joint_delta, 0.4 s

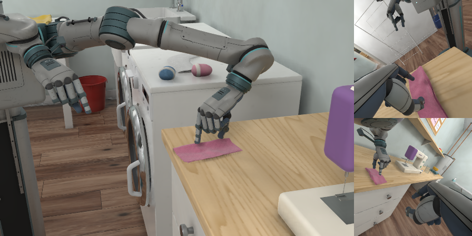R joints 127 16 78 127 41 84 -90, 391 130 932, 18 21 -96, 96 16 21, 0, tips 21 44 122, 21 90 123, 6 29 81, -8 26 73, -17 29 64. L joints 107 9 -59 50 -158 136 -19, 547 422 843, 1 3 -100, 14 99 3, 21, tips 21 -23 123, 21 -90 123, 5 -28 81, -8 -26 73, -17 -29 64. Torso joints 679. Camera 1257 -141 1269, -78 50 -38, 54 84 -1

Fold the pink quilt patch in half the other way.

R500500500500500500500499t500500500i500500500m500500500r500500500l500500500 L480505508482509489499500t500500500i500501500m500500500r500500500l500500501
